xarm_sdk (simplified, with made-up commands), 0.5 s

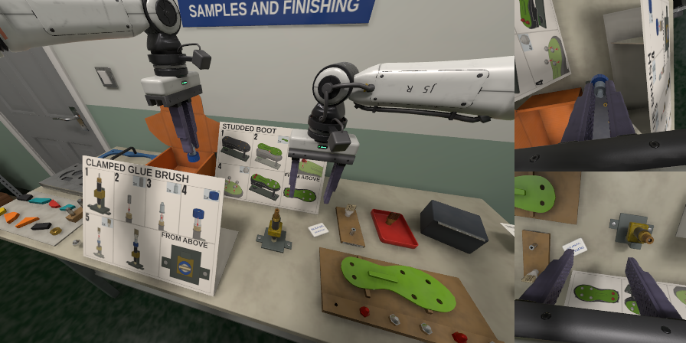R 492 -82 198, 0 0 -100, 12 99 0, 76. L 537 237 294, 0 0 -100, -99 16 0, 17. Base. Camera 156 11 511, 80 10 -60, 13 -99 0
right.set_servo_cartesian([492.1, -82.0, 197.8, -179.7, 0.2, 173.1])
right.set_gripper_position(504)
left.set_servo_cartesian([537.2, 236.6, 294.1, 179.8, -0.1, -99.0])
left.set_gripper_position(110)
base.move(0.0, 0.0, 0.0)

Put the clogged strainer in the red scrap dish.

right.set_servo_cartesian([468.2, -4.4, 222.7, -180.1, 0.0, 173.1])
left.set_servo_cartesian([537.2, 235.9, 294.7, 179.9, 0.0, -99.0])
left.set_gripper_position(3)
base.move(-0.1, 0.0, 0.0)
